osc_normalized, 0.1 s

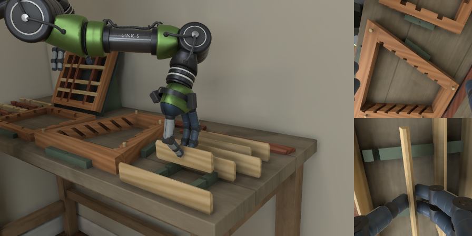R 200 -550 81, 7 -2 -100, 97 -22 7, 4, tips 0 -12 144, 12 9 146, -12 9 146. L 393 -70 246, 0 0 -100, 100 3 0, 126, tips 0 75 145, 12 -74 147, -12 -74 147. Base. Camera -451 -883 356, 85 45 -27, 45 -89 -5

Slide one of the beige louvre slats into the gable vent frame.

[0.064, 0.097, 0.036, -0.018, -0.071, 0.000, 1.00, 0.000, 0.000, 0.000, 0.000, 0.000, 0.000, 0.000, 0.000, 0.000, 0.000, 0.000, 0.000, 0.000, 0.000, 0.000, -1.00, 0.000, 0.000, 0.000, 0.000, 0.000, 0.000, 0.000, 0.000, 0.000, 0.000, 0.000, 0.000]
